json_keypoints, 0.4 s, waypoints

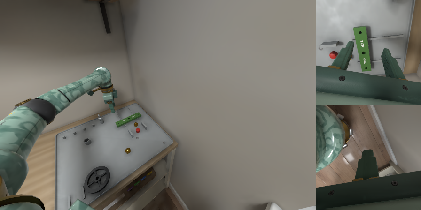R 151 -289 466, 19 -5 -98, 66 -73 17, 0. L 531 472 989, -1 0 -100, 80 60 -1, 56. Base. Head 20 38. Camera 138 30 1415, 74 27 -61, 34 -94 0
{"right": {"points": [127.5, -283.7, 583.5, 144.2, -282.1, 464.2, 157.4, -296.8, 467.5]}, "left": {"points": [531.7, 472.1, 1109.4, 561.0, 495.4, 989.2, 500.4, 449.4, 989.6]}, "base": [0.0, 0.0, 0.000], "head": [0.348, 0.662]}

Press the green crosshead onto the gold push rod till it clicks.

{"right": {"points": [127.5, -283.9, 583.4, 144.2, -282.2, 464.1, 157.4, -296.9, 467.5]}, "left": {"points": [577.4, 410.5, 1036.8, 597.9, 442.5, 916.8, 555.8, 379.1, 916.9]}, "base": [0.2, -0.2, 0.000]}
